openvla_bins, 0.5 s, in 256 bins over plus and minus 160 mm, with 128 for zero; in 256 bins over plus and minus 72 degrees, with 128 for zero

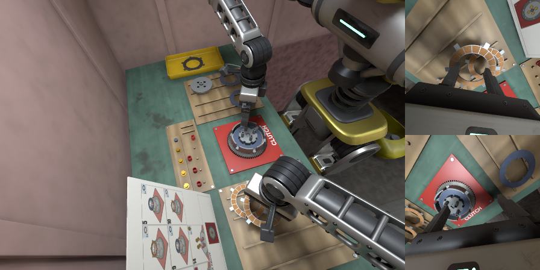R 150 -89 632, 9 54 83, 26 -82 51, 110. L 164 189 498, 9 55 83, -81 -44 38, 53. Base. Camera 599, -9 -54 -84

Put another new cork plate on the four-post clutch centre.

132 72 197 127 122 119 255 123 43 158 128 126 124 135 128 128 128
